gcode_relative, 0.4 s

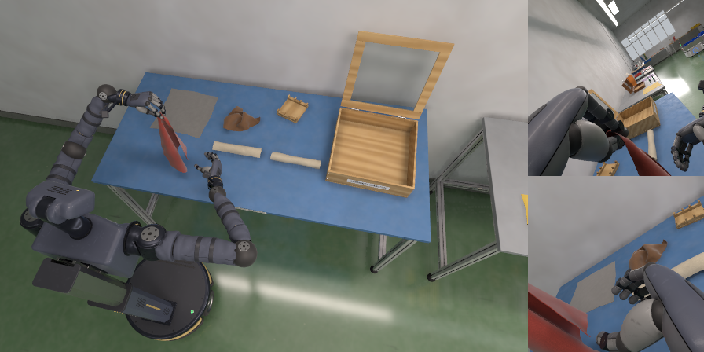R 508 -249 1054, 39 86 -32, 91 -42 -1, 55, tips 15 12 125, 21 82 125, 4 82 125, -12 82 122, -27 85 109. L 561 -106 1283, -3 -65 -76, -8 76 -64, 0, tips 12 -41 124, 22 -49 125, 3 -50 126, -13 -47 121, -28 -49 109. Base. Camera -179 -724 2341, 45 12 -88, 20 -98 -4

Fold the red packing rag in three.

G4 P0
